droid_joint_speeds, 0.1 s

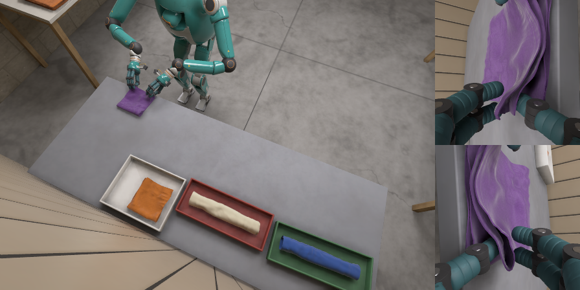R joints 58 41 -50 112 -4 -54 72, 601 -34 34, 86 36 -37, 40 -2 92, 9, tips 0 -14 146, 12 12 146, -12 12 147. L joints 49 43 -39 114 3 -49 59, 602 85 35, 85 -36 -38, -41 0 -91, 8, tips 0 13 145, 12 -12 146, -12 -12 146. Torso joints 412. Base. Camera 1178 762 1116, -38 -16 -91, -43 90 2

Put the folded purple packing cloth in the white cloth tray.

[0.01, 0.01, 0.01, 0.01, 0.02, 0.00, -0.01, 0.86, 0.000, -0.018, 0.002, 0.000, 0.024, 0.003, 0.000, 0.021, 0.001, 0.02, 0.01, 0.01, -0.01, 0.03, 0.00, -0.01, 0.86, 0.000, 0.023, 0.001, 0.000, -0.020, 0.001, 0.000, -0.020, 0.001, 0.000, 0.000, 0.000, 0.00]
